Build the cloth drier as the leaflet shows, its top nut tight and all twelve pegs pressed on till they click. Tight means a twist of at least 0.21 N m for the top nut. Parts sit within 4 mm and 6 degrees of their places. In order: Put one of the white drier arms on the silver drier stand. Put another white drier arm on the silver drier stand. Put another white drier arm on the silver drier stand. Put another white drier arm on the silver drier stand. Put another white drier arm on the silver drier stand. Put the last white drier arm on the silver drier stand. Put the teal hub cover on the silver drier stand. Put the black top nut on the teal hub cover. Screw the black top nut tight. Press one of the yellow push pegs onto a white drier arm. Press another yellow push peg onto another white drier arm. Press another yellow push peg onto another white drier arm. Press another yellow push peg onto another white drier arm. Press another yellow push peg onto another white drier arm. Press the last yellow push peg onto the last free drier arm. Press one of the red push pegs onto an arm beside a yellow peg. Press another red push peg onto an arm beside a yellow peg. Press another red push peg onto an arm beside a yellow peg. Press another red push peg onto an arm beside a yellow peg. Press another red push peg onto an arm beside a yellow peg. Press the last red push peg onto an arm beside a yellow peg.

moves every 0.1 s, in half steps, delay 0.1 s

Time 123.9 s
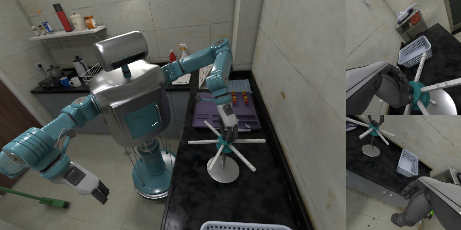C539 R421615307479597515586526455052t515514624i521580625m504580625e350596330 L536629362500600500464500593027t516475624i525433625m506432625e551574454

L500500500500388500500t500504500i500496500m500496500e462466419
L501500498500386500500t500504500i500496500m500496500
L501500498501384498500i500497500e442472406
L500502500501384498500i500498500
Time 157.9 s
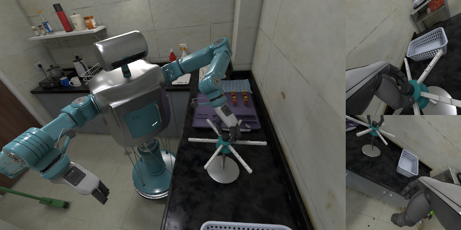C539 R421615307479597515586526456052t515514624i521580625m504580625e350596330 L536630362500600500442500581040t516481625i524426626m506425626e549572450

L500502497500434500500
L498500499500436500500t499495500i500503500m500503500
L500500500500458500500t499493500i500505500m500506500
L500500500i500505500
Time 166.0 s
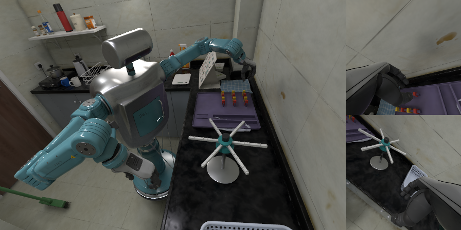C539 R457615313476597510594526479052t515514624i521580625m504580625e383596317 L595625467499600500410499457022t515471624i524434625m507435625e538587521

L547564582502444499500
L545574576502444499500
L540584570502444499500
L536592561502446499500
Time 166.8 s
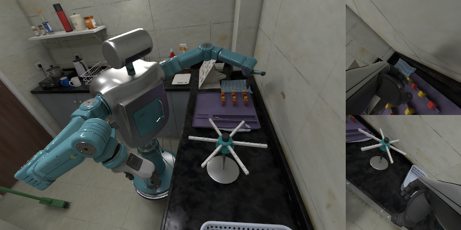C539 R457615313476597509594526479052t515514624i521580625m504580625e383596317 L611657494499600499462499407022t515471624i524434625m507435625e543594513

L506560508500478500500
L502548503500488500500
L501534502
L501518502
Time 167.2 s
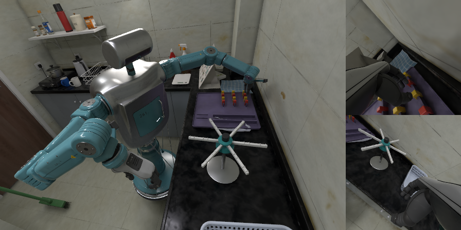C539 R457615313476597509594526479052t515514624i521580625m504580625e383596317 L612671496499600500479500402022t515471624i524434625m507435625e547599506

L500506500499500498500
hold
hold
hold
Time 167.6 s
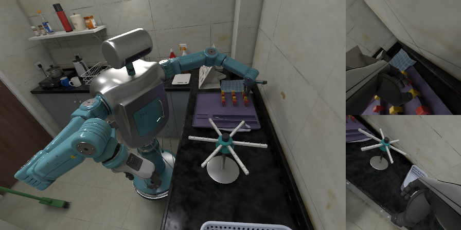C539 R457615313476597510594526479052t515514624i521580625m504580625e383596317 L612673497500600500479500402022t515471624i524434625m507435625e547599505

hold
hold
L500498497
hold
L500500500
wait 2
L497514500
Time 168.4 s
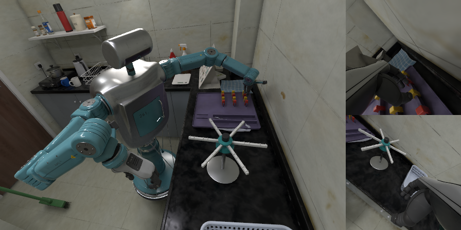C539 R457615313476597510594526479052t515514624i521580625m504580625e383596317 L612673496500600500479500402022t515471624i524434625m507435625e547599505

L496526498497500500500
L496530498
L499526498
L500520500
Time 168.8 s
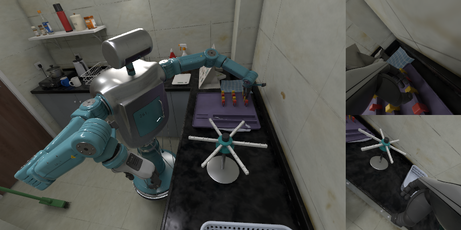C539 R457615313476597510594526479052t515514624i521580625m504580625e383596317 L611678496500600499479499402022t515471624i524434625m507435625e547601505

L500512500
L500506500
hold
hold
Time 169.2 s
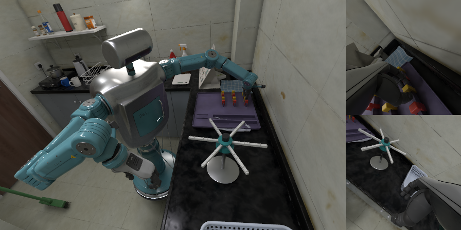C539 R457615313476597510594526479052t515514624i521580625m504580625e383596317 L612680496500600498479498402022t515471624i524434625m507435625e547602504

Lt500497500i500503500m500503500
Lt500495500i500505500m500505500
Li500505500m500505500
Lt500496500i500505500m500505500
Lt500496500i500505500m500506500
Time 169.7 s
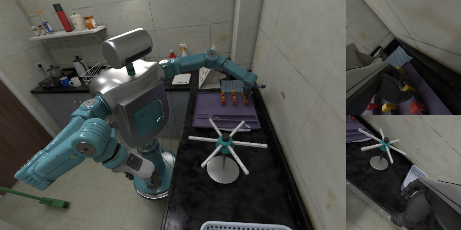C539 R457615313476597510594526479052t515514624i521580625m504580625e383596317 L612680496500600498479499402013t516467624i524439626m507439626e547602504

Lt500501500i500506500m500506500
Lt500497499i500501499m500501499
Lt500492498i499502499m499501498
Lt501491497i499500499
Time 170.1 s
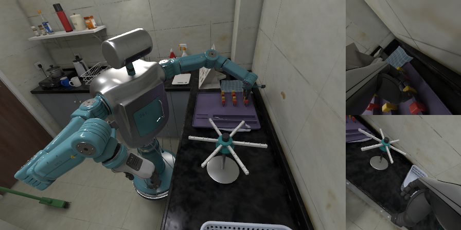C539 R457615313476597510594526479052t515514624i521580625m504580625e383596317 L612680496500600498479499402011t515469625i524442626m507442626e547602504

Lt501490498i499503499m499504499
Lt501492498i500504499
Lm500505498
L500498500t500493498
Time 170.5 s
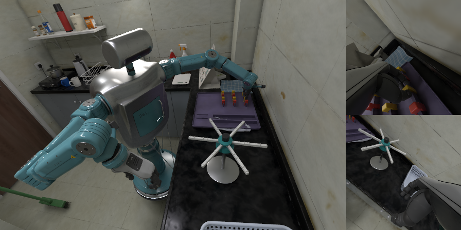C539 R457615313476597510594526479052t515514624i521580625m504580625e383596317 L612680496500600498479499402010t515466624i524441626m506441626e547602504

L500490500
L500480500
L500468500
L500462500
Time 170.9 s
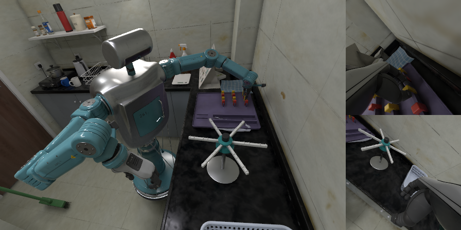C539 R457615313476597510594526479052t515514624i521580625m504580625e383596317 L612676496500600498479498402010t515466624i524441626m506441625e547601505

L500474500
hold
L500500500
hold
L500494500498502501500
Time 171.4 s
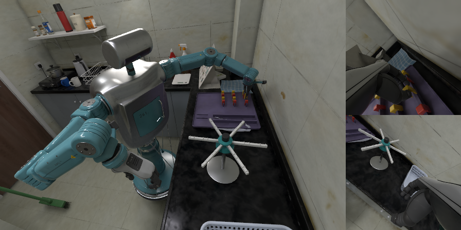C539 R457615313476597510594526479052t515514624i521580625m504580625e383596317 L612673496500600498479499402010t515466624i524441626m506442625e546600507

L499470498498508501500
L496442495500514500500
L492416489500526500500
L484398479500540500500
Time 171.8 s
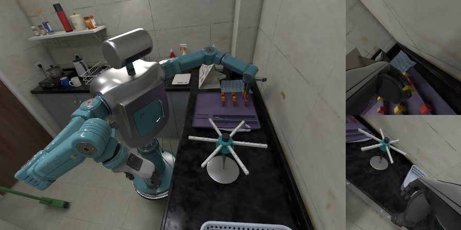C539 R457615313476597510594526479052t515514624i521580625m504580625e383596317 L611664495500600498471498404010t515466624i524441626m506442625e544596513

L475386464500550500500
Re500498500 L467384452500556500500e476478541
L457390440501558502500
L450400430501560502500
